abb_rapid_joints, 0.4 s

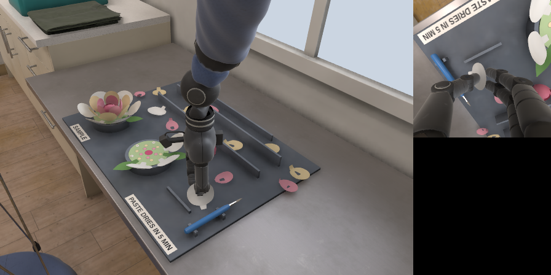R joints 52 88 -100 118 -44 -22 71, 365 -588 60, 2 1 -100, 77 63 2, 9, tips 0 -16 176, 15 16 178, -15 16 178. Torso joints 922. Base. Camera -132 -900 634, 69 41 -60, 53 -85 3
MoveAbsJ [51.9,88.0,-100.4,117.6,-43.8,-21.9,71.0], vmax, fine, tool0;
g_MoveTo 8.9;
Set_thumb [0.0,-15.6,176.4];
Set_index [15.2,16.0,178.1];
Set_middle [-15.2,15.8,178.1];
Set_torso [921.6];
Set_base [0.0,0.0,0.0];

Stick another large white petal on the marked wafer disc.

MoveAbsJ [51.9,88.3,-100.2,117.8,-44.0,-21.8,70.9], vmax, fine, tool0;
g_MoveTo 0.1;
Set_thumb [0.0,-9.0,176.4];
Set_index [15.2,8.1,178.1];
Set_middle [-15.2,7.9,178.2];
